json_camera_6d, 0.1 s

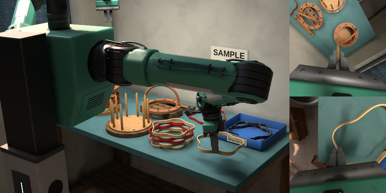R 260 195 1492, 14 95 28, 36 -31 88, 3. L -176 -354 2004, 5 95 32, -100 4 4, 9. Base. Camera 746, -4 -95 -32
{"right": {"position": [0.260, 0.195, 1.492], "rotation": [-0.920, 0.024, 0.390, 0.364, -0.311, 0.878], "gripper": 0.003}, "left": {"position": [-0.176, -0.354, 2.004], "rotation": [-0.021, 0.321, -0.947, -0.999, 0.038, 0.035], "gripper": 0.009}, "base": [0.000, 0.000, 0.000]}

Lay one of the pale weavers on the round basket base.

{"right": {"position": [0.241, 0.155, 1.498], "rotation": [-0.938, 0.040, 0.344, 0.315, -0.315, 0.895], "gripper": 0.000}, "left": {"position": [-0.176, -0.354, 2.005], "rotation": [-0.021, 0.320, -0.947, -0.999, 0.039, 0.036], "gripper": 0.000}, "base": [0.000, 0.000, 0.000]}
